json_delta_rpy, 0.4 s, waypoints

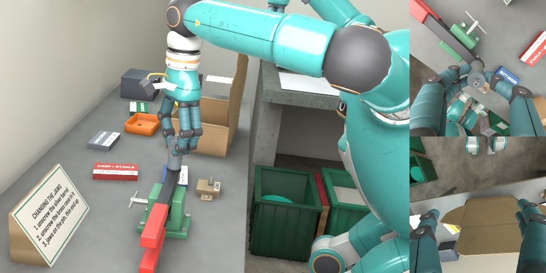R 364 -76 279, 0 0 -100, 0 100 0, 126, tips 0 -75 146, 12 74 147, -12 74 147. L 475 406 141, 0 -1 -100, 75 -66 0, 18, tips 0 18 145, 12 -18 146, -12 -17 147. Base. Camera 261 1222 480, 18 -92 -35, -97 -23 10

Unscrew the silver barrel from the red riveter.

{"right": {"position": {"x": 0.2, "y": -0.1, "z": 0.0}}, "left": {"position": {"x": 0.2, "y": -0.2, "z": -0.1}, "rotation": {"roll": 0.0, "pitch": -0.1, "yaw": 0.0}, "grip": 0.24, "thumb": {"thumb_x": 0.0, "thumb_y": 6.4, "thumb_z": 0.1}, "index": {"index_x": 0.0, "index_y": -6.5, "index_z": 0.2}, "middle": {"middle_x": 0.0, "middle_y": -7.3, "middle_z": 0.2}}, "base": {"forward": -0.3, "left": 0.2, "turn_left": 0.0}}
